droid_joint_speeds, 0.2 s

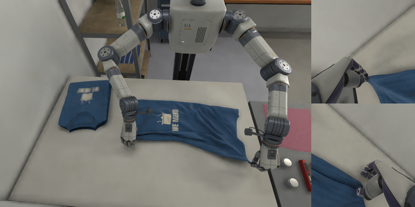R joints 66 50 -76 83 52 -54 41, 671 -303 825, 0 0 -100, 100 0 0, 38, tips 15 20 124, 21 74 125, 4 74 125, -12 75 122, -28 77 110. L joints 72 33 -69 56 57 -56 25, 765 288 865, 0 0 -100, -100 0 0, 0, tips 15 -42 125, 22 -52 126, 4 -48 126, -12 -47 122, -28 -49 109. Torso joints 649. Base. Camera 950 -146 1641, -54 -6 -84, -8 100 -2

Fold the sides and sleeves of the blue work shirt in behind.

[-0.01, 0.00, 0.00, -0.01, -0.01, 0.01, 0.01, 0.60, 0.000, 0.000, 0.000, 0.000, 0.000, 0.000, 0.000, 0.000, 0.000, 0.000, 0.000, 0.000, 0.000, 0.000, 0.000, 0.00, 0.00, 0.00, 0.00, 0.00, 0.00, 0.00, 1.00, 0.000, 0.000, 0.000, 0.000, 0.000, 0.000, 0.000, 0.000, 0.000, 0.000, 0.000, 0.000, 0.000, 0.000, 0.000, 0.000, 0.000, 0.000, 0.00]
